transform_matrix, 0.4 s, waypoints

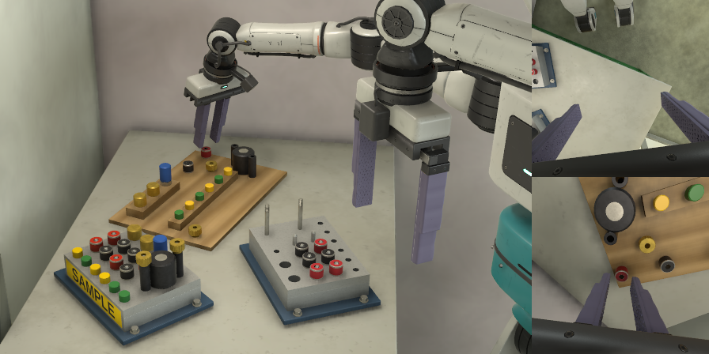R 354 -812 55, 8 -25 -97, 96 28 1, 33. L 437 57 344, 0 0 -100, 0 100 0, 128. Base. Camera 946 826 894, -36 -80 -47, -91 40 1
right matrix: -0.267 0.961 0.078 0.354 0.928 0.278 -0.247 -0.812 -0.259 0.006 -0.966 0.055; gripper: 0.033
left matrix: -1.000 0.000 0.002 0.437 0.000 1.000 0.000 0.057 -0.002 0.000 -1.000 0.344; gripper: 0.128
base: 0.000 0.000 0.000

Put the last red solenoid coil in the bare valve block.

right matrix: -0.269 0.960 0.072 0.355 0.927 0.279 -0.251 -0.810 -0.261 -0.001 -0.965 0.028
